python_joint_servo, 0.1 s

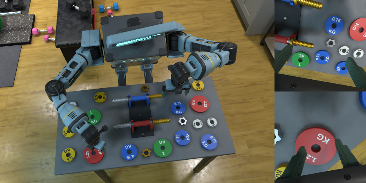R joints 126 40 -100 80 -85 85 -104, 599 -273 880, 0 0 -100, 59 81 0, 60. L joints 151 41 -91 109 -62 100 -110, 430 177 1088, 0 0 -100, 0 100 0, 110. Torso joints 359. Base. Camera 983 -60 2151, -49 3 -87, 12 99 -2
right.servo_j([2.203, 0.702, -1.740, 1.403, -1.477, 1.487, -1.821])
right.gripper.move(0.060)
left.servo_j([2.636, 0.724, -1.584, 1.908, -1.076, 1.752, -1.914])
left.gripper.move(0.110)
torso.move(0.359)
base.move(0.000, 0.000, 0.000)

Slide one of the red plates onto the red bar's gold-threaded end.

right.servo_j([2.197, 0.695, -1.740, 1.387, -1.479, 1.483, -1.830])
left.servo_j([2.635, 0.724, -1.585, 1.907, -1.076, 1.752, -1.914])
